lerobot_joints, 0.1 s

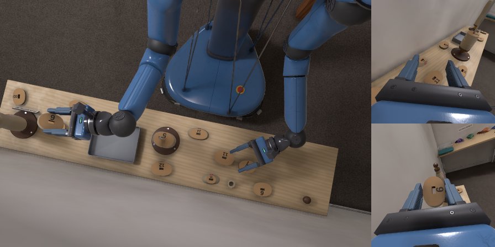R joints 8 7 114 109 81 66, 486 -483 397, 16 -97 -20, -98 -13 -17, 52. L joints 15 -8 85 76 -67 83, 477 117 125, 55 -78 -31, -82 -58 0, 65. Torso joints 743. Base. Camera 491 -78 1389, -8 -2 -100, -21 98 0
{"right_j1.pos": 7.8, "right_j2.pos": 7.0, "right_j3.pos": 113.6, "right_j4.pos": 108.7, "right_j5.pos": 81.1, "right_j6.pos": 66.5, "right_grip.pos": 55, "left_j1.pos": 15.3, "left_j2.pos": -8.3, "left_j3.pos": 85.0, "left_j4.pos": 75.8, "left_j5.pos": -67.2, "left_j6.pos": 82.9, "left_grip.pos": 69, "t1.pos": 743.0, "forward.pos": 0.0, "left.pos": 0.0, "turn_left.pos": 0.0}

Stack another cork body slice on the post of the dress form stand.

{"right_j1.pos": 7.8, "right_j2.pos": 7.0, "right_j3.pos": 113.6, "right_j4.pos": 108.7, "right_j5.pos": 81.2, "right_j6.pos": 66.5, "right_grip.pos": 35, "left_j1.pos": 15.3, "left_j2.pos": -8.3, "left_j3.pos": 85.0, "left_j4.pos": 75.8, "left_j5.pos": -67.2, "left_j6.pos": 82.8, "left_grip.pos": 69, "t1.pos": 743.0, "forward.pos": -0.1, "left.pos": 54.0, "turn_left.pos": 0.0}
